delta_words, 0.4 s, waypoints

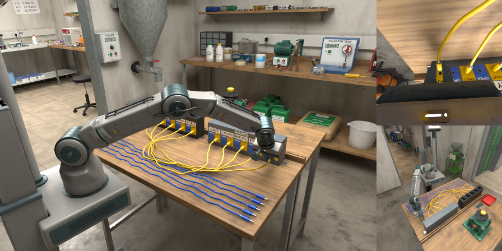R 333 610 969, 29 87 39, -79 -1 61, 12. Base. Camera 664, -1 41 91, 100 4 0

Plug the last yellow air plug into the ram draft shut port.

R right 12 away 14 tipaway 0 close 12 B500500500
